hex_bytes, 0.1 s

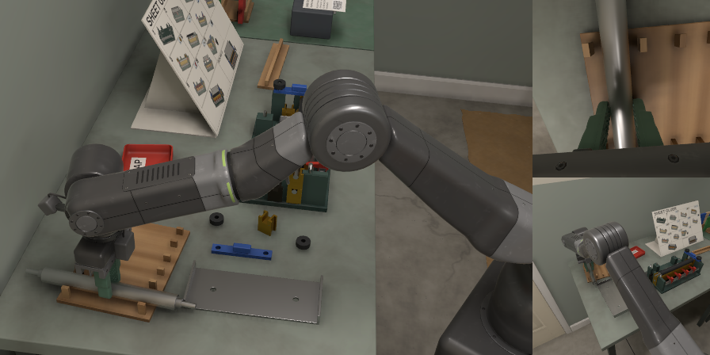R -213 867 784, 0 100 0, 22 0 98, 25. Base. Camera 901, 3 63 78, 100 -5 0

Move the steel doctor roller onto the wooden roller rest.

8008008138008008009DB800800800
